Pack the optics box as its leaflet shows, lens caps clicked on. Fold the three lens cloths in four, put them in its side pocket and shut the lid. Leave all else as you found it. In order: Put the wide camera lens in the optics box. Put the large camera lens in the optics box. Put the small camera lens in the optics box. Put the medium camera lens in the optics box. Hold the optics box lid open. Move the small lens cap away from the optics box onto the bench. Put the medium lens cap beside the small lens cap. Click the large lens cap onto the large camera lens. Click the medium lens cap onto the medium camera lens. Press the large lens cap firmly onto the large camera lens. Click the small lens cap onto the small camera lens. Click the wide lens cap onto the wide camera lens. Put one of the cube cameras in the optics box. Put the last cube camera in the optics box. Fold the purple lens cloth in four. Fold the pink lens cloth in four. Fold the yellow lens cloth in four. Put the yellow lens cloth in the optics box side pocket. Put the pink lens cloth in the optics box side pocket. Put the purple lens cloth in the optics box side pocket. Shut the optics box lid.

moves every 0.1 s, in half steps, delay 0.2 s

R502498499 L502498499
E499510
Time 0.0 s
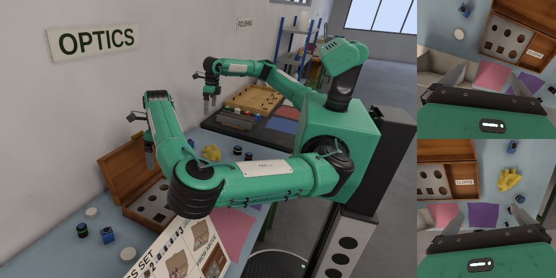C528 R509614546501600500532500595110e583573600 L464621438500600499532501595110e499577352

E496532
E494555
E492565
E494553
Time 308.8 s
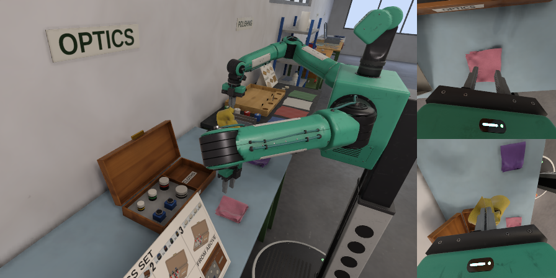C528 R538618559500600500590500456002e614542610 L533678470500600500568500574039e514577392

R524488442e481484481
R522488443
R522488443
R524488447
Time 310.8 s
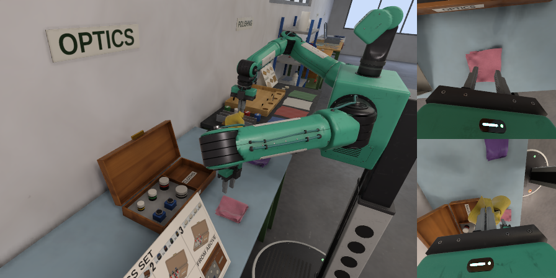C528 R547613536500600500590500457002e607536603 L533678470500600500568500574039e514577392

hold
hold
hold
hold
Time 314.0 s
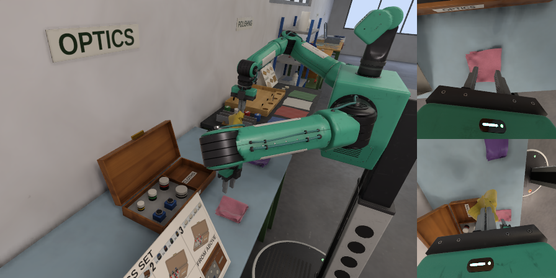C528 R547613536500600500590500457002e607536603 L533677470500600500568500574039e514577392

hold
hold
hold
hold
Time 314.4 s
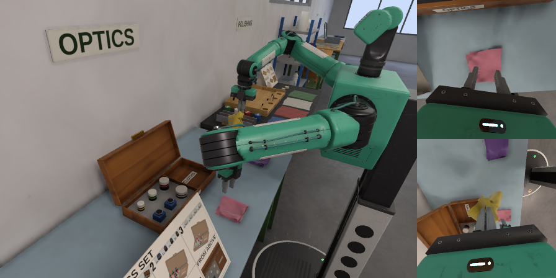C528 R547613536500600500590500457002e607536603 L533678470500600500568500574039e514577392

hold
hold
hold
hold
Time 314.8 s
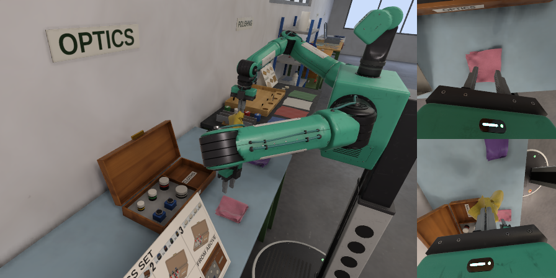C528 R547613536500600500590500457002e607536603 L533678470500600500568500574039e514577392

hold
hold
hold
hold
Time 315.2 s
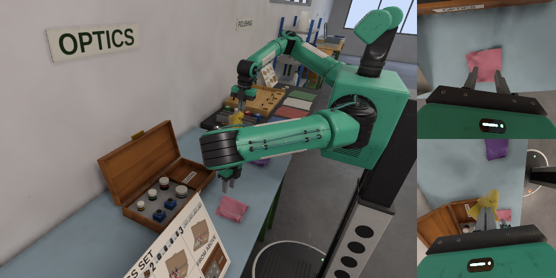C528 R547613536500600500590500457002e607536603 L533678470500600500568500574039e514577392

hold
hold
hold
hold
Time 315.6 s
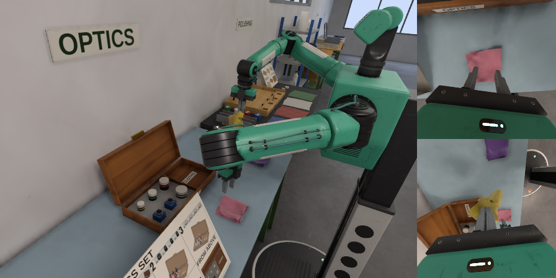C528 R547613536500600500590500457002e607536603 L533678470500600500568500574039e514577392

hold
hold
hold
hold
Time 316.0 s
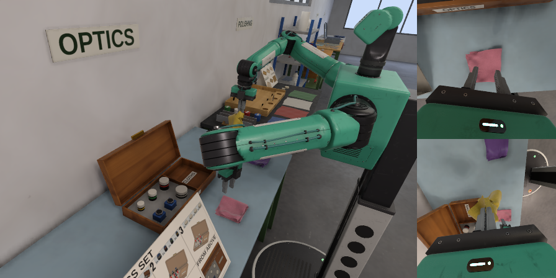C528 R547613536500600500590500457002e607536603 L533678470500600500568500574039e514577392

hold
hold
hold
hold
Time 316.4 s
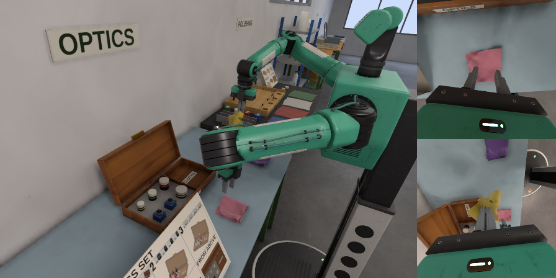C528 R547613536500600500590500457002e607536603 L533678470500600500568500574039e514577392

hold
hold
R505496502512500493500
R506494503527500486500
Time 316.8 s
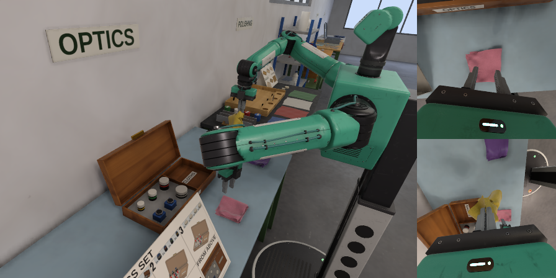C528 R547613536500600500590500457002e607536603 L533678470500600500568500574039e514577392

R505494504533500485500
R504494503531500486500
R505494504530500484500
R508494507530500484500
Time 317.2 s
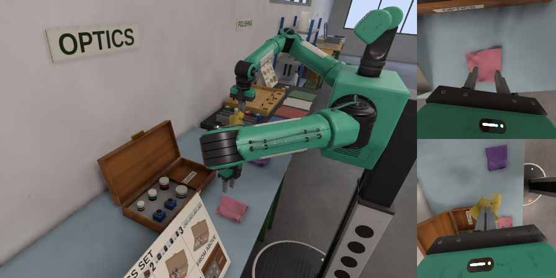C528 R547613537508598516590500457002e601532595 L533678470500600500568500574039e514577392

R508494507530500484500
R506494506532500483500e461488439
R506494506532500483500e463490438
R505516504528500485500
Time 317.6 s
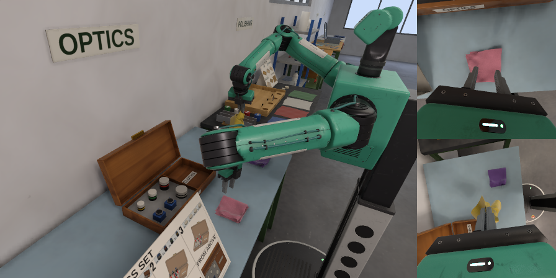C528 R548611538520590538590499457002e593528583 L532678470500600500568500574039e514577392

R503628505516500492500
R503702505
R504528503e493514495
R504338500499500503500
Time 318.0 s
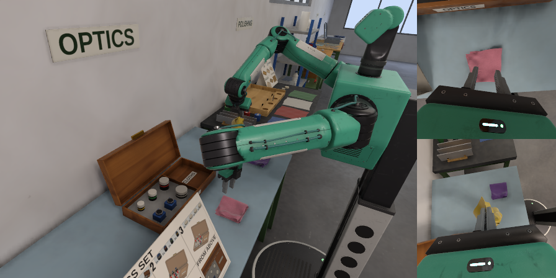C528 R548622538529579554590498456002e584534572 L533677470500600500568500574039e514577392

R509456495
R510650497
R499538503e487526493
R495348503e542404512
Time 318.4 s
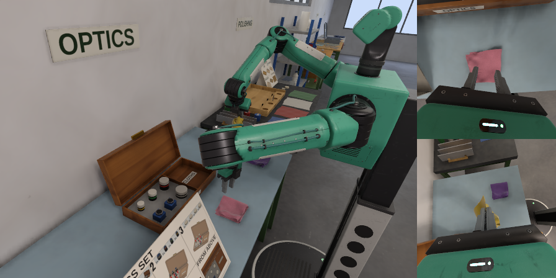C528 R548621539528579554590499456002e584533572 L533677470500600500568500574039e514577392

R504460500e511476508
R515648499e459596487
R505534502e488526495
R496342502e543406513
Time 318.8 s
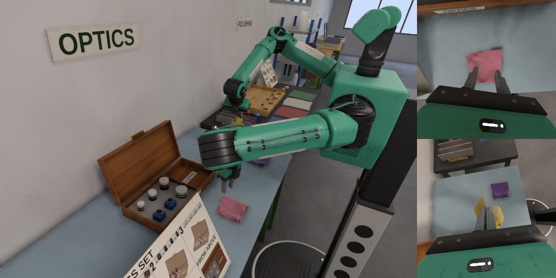C528 R548622539528579554590498456002e584533572 L532677470500600500568500574039e514577392

R504458498e511478508
R512652498e458602488
R504534503e488524495
R496320502e550390514
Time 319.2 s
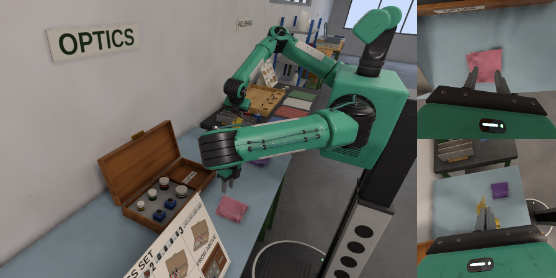C528 R548622539528579554590499456002e584533572 L533677470500600500568500574039e514577392

R508328498
R517444498
R507502501
hold
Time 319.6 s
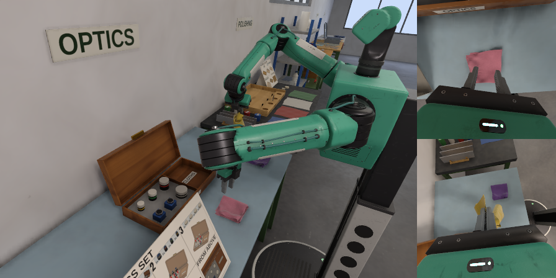C528 R548610539528579554590498456002e587526573 L532678470500600500568500574039e514577392

hold
hold
hold
hold
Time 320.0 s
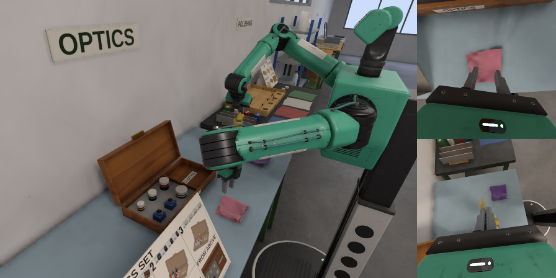C528 R548611539529579555590498456002e587526572 L532678470500600500568500574039e514577392

hold
hold
R504500503
hold
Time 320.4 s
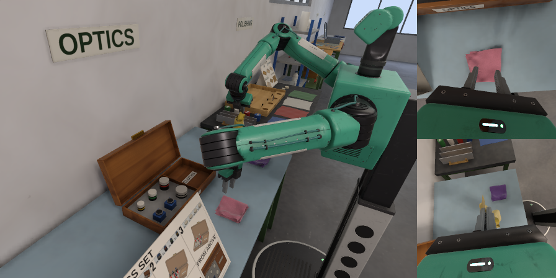C528 R548611539529579555590498456002e587526572 L533677470500600500568500574039e514577392

hold
hold
hold
R503498501
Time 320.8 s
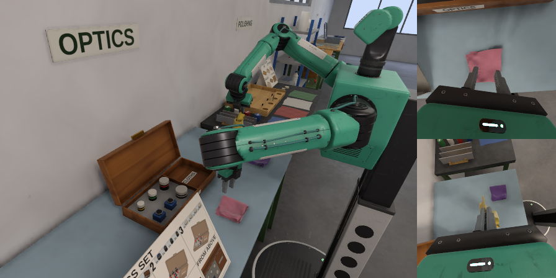C528 R548611539529579555590498456002e587526573 L532678470500600500568500574039e514577392

hold
hold
hold
hold
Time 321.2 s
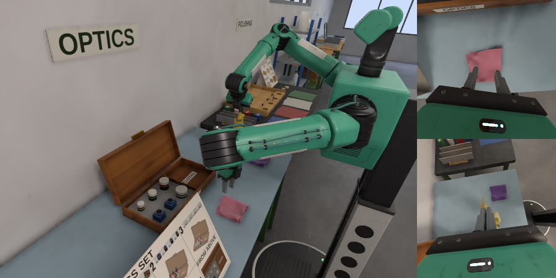C528 R548611539529579555590498456002e587526573 L532678470500600500568500574039e514577392

hold
hold
hold
hold
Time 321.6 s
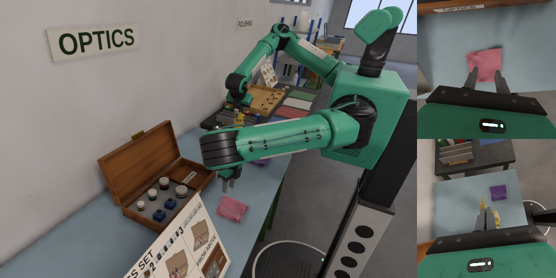C528 R548611539529579555590498456002e587526573 L532678470500600500568500574039e514577392

R503498501498498501500
R497502504495486498500
R493504508488474495500
R491506509484468495500
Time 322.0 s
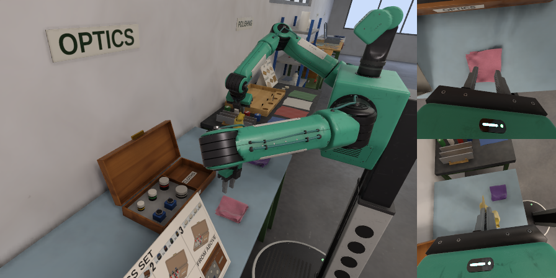C528 R548611539528579554590498457002e587526573 L532678470500600500568500574039e514577392

R489508510485468497500
R489508510485468497500
R489506510485468497500
R489508508485468497500
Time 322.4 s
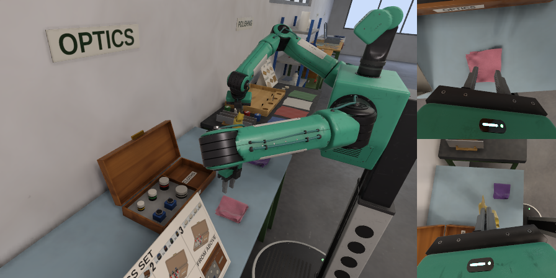C528 R546612541519584551597491478002e589528578 L532678470500600500568500574039e514577392

R489508510486468496500
R491510509486468496500
R491510509485468497500
R489510510485468497500
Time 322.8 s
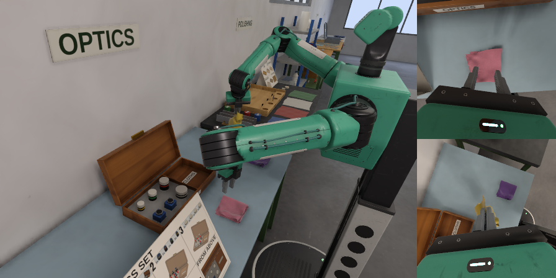C528 R543614543510589545599487504002e592530584 L532678470500600500568500574039e514577392

R489510510484468495500
R489512510484470495500
R489512508486468496500e512518523
R489514508486468496500e511518521
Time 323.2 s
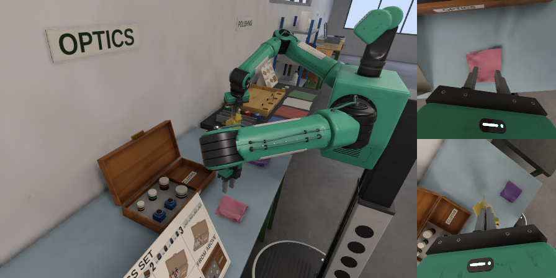C528 R540617544503593536594485529002e596534591 L533678470500600500568500574039e514577392

R491514509485468497500e512522523
R489514510485468497500
R489516510485468497500
R489518510485470497500
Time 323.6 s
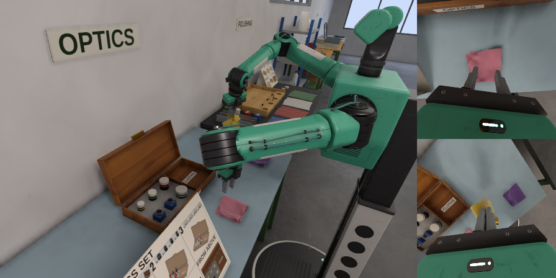C528 R537621546499597525584487553002e599538596 L532678470500600500568500574039e514577392

R489516508486470496500
R489516508486468496500
R489518508485468497500
R491518509484468495500
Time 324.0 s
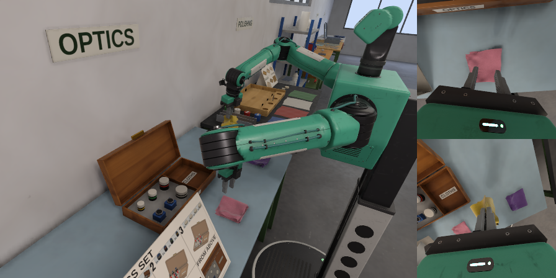C528 R534625548498599513568492573002e602544601 L533678470500600500568500574039e514577392

R491520509486470496500
R499532503492482497500
R511542494
R523544488
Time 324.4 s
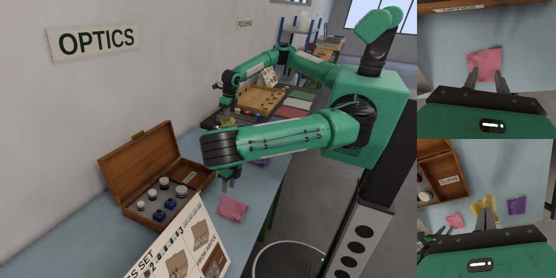C528 R531629550500600501549499587002e603551604 L533678470500600500568500574039e514577392

R533542480
R542540476e502512504
R547538473
R553542472
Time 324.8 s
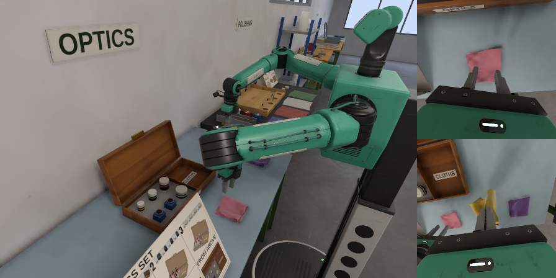C528 R535639548500600500546500589002e603556605 L532678470500600500568500574039e514577392

R552546470
R552550470
R552552470
R554554469
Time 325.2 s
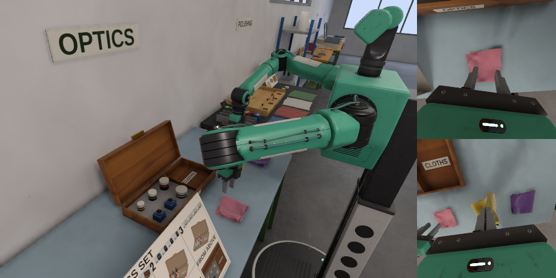C528 R545649542500600500547500588002e603559606 L533678470500600500568500574039e514577392

R552554470
R552556470
R552554470e491534491
R552552470e491532491
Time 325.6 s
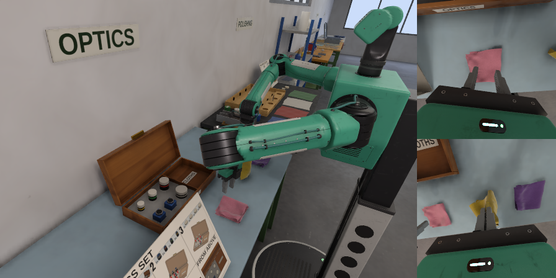C528 R557661535500600500547500588002e603566605 L533678470500600500568500574039e514577392

R552552470e493540490
R552552470e492542489
R550548471
R548544475
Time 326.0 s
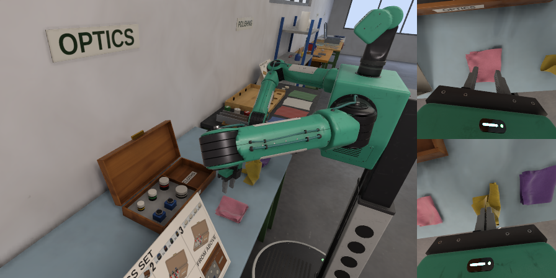C528 R568673528500600500547500588002e601574603 L533677470500600500568500574039e514577392

R545538474
R540532477
R532524483
R519512490
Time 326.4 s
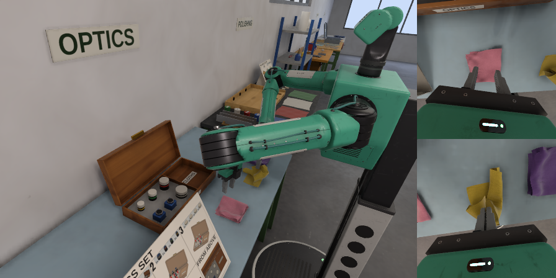C528 R578683522500600500547500588002e599583601 L532678470500600500568500574039e514577392

hold
hold
hold
R509498504495492507500 L510500511500504500500
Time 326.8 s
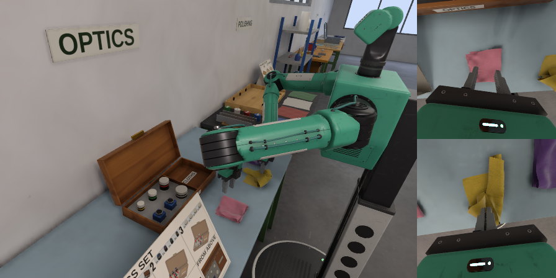C528 R582687520500600500547500588002e599587599 L533678470500600500568500574039e514577392

R517498507491486516500 L519502524500506500500
R523498510488484520500 L527504533500508500500
R527498508487484518500 L529504539500508500500
R530500509487484518500e563518542 L533506541500508500500
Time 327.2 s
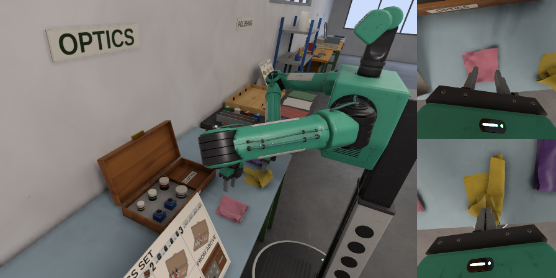C528 R584687521492600495540507591002e602587602 L535678474500600500570500572039e513578395

R530498509488484520500e580530544 L534508543500510500497
R531498511488484520500e591534545 L538508546500510500500
R532498510489484517500e596534540 L540506549501508502500
R532498510489484517500e600530535 L540508549500508500500
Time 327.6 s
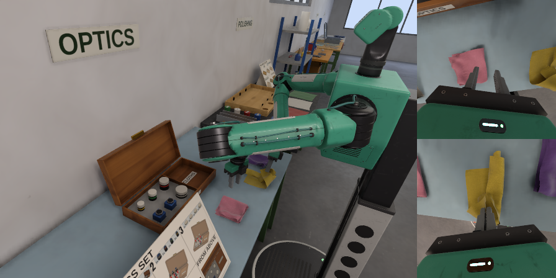C528 R590686523479597484527521594002e616591612 L542680483500600500575500566036e512581406

R530498509488484520500e600522531 L537508548500508500500
R528500510488484520500e596516524 L536508547500508500500
R524498508490484519500e595512522 L535508545500508500500
R523498506489486517500e589510514 L532506540500508500500
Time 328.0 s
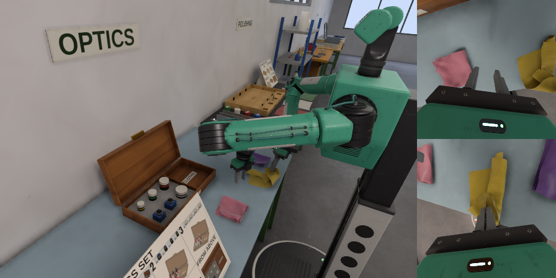C528 R597686525469591472511532594002e638598620 L550682494500600500579500562036e511585419

R518498504489486517500e575504510 L529506534502508499500
R510498502493490513500e543500504 L525504530502508499500
Re513498502 L519504524501508502500
L509502513501506502500
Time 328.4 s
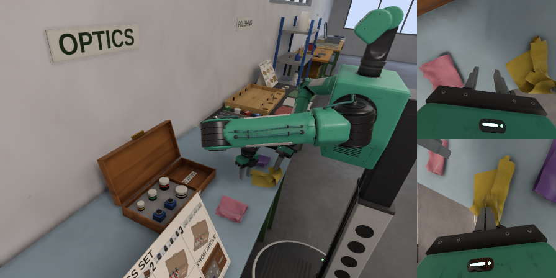C528 R601686527461584461496540591002e658600623 L557684503501600500582500557036e513588431

hold
hold
hold
hold
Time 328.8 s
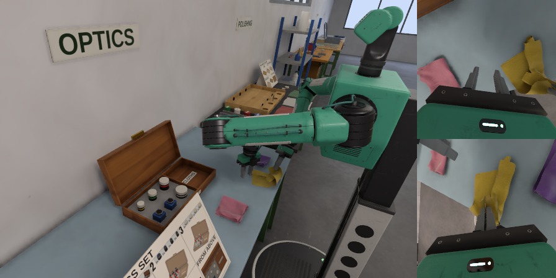C528 R601686527461583461495541591002e659600623 L558684506500600500584500554036e514589436

hold
R498500496
R497500495
hold
hold
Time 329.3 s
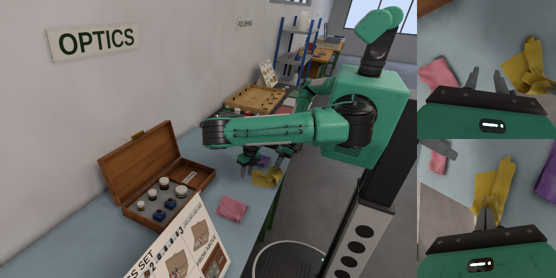C528 R601686527461583461495541591002e659601623 L558684506500600500584500554036e514589436

hold
L522508507500496500500
L542518519500494500500
L555532527500492500500
L560542532500492500497
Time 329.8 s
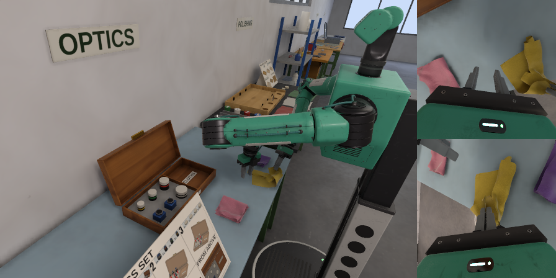C528 R601686527461583461495541591002e659601623 L560685507500600500584500555036e514590437

L558546528500492500500
L546542523500494500500
L529536512502496499500
L511530503502498499497
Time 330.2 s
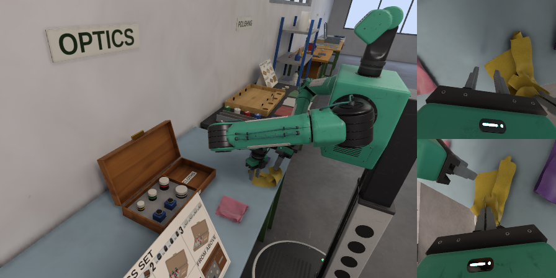C528 R601686527461583461495541591002e659601623 L572694514500600500580500560036e520600448

L502522499
L502514499
L502508499
hold
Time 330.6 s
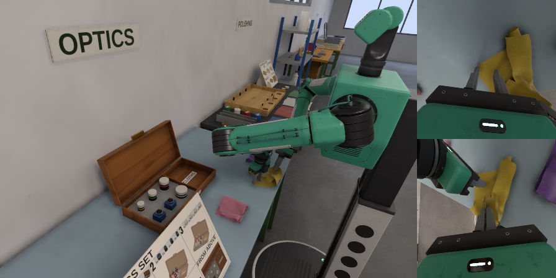C528 R601686527461583461495541591002e659601623 L576701516500600500579500561033e523605451

hold
L504502498500500500493
L505502502500500500490
L507502501
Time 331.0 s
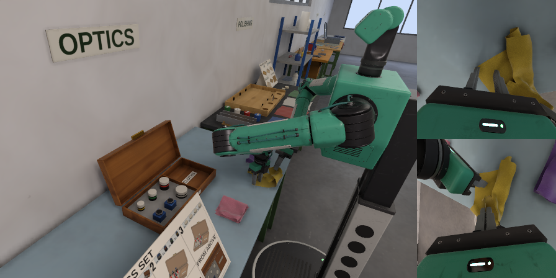C528 R601686527461583461495541591002e659601623 L576702516500600500579500561033e524605451

L507502501502500499490
L507502501
L505502502500500500497
L505502502
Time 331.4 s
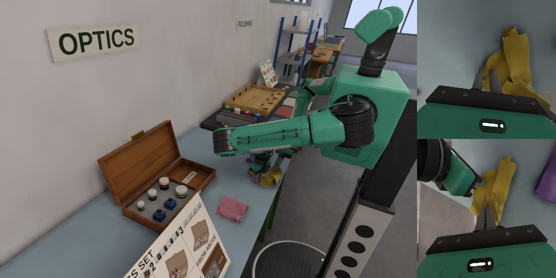C528 R601686527461583461495541591002e659601623 L577702517500600500579500561013e524606452

L507502501502500499496
L507502501
L507502501500500500504
hold
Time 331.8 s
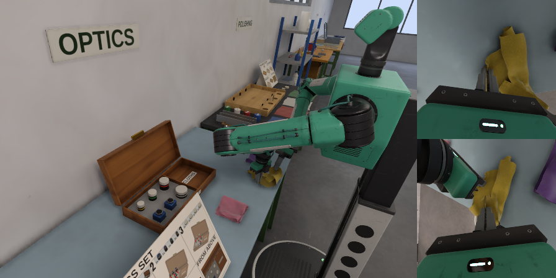C528 R601686527461583461495541591002e659601623 L578702518500600500579500561004e525606453

hold
L501502497500500500495
hold
hold
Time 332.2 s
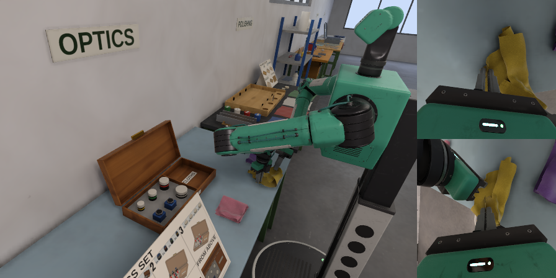C528 R601686527461583461495541591002e659601623 L579702518500600500579500561007e525606454

hold
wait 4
R494490501501504497500 L491482491500490500500
R486482503502506495500e494496501 L481462485500478500500
R480476504503506494500e497500499 L476452481502474499500
